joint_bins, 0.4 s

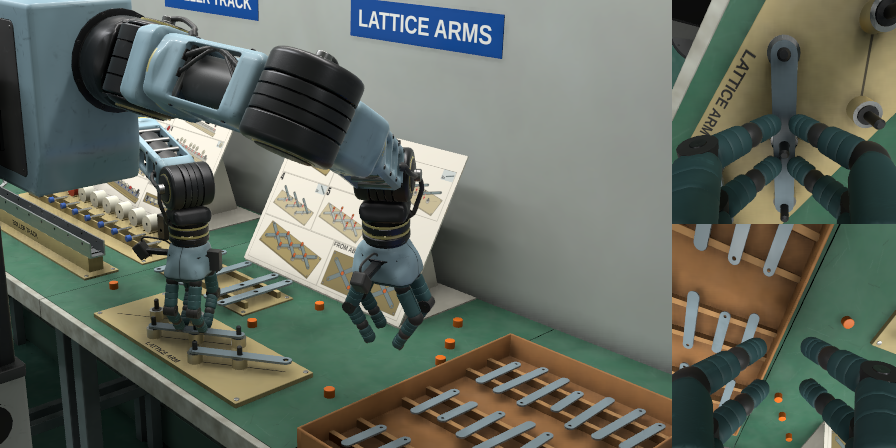R joints 67 99 -97 130 71 -57 -77, 326 -366 131, 13 6 -99, -38 93 1, 24, tips 18 -20 131, 19 20 131, -19 20 131, -19 -20 131. L joints 57 16 -105 110 -129 81 136, 254 -12 39, 0 0 -100, 83 56 0, 5, tips 19 11 129, 19 -10 129, -19 -9 129, -19 10 129. Torso joints 792. Base. Camera -491 -1167 662, 63 70 -32, 74 -67 1

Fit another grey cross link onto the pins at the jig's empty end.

128 129 128 129 128 127 128 56 128 128 128 128 128 128 128 128 128 128 128 128 138 131 132 141 139 135 134 59 128 130 128 128 127 128 128 126 128 128 128 128 127 128 128 128
